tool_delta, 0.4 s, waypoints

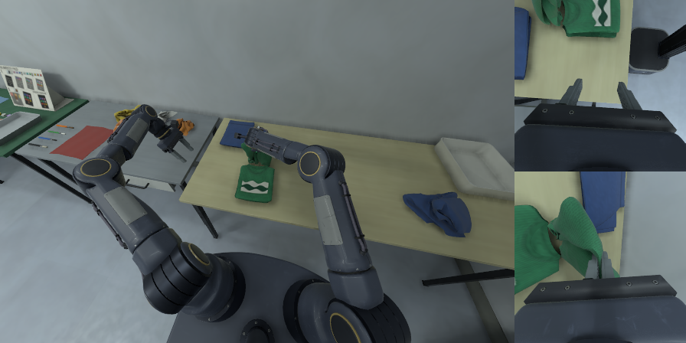R 11 607 674, 9 69 71, 9 -72 69, 5. L -331 592 560, 49 87 -10, -21 0 -98, 66. Base. Head 12 52. Camera 824, 0 79 61, 100 0 0

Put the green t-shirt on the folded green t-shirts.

R500340478485500500495 L500500500 B500500500
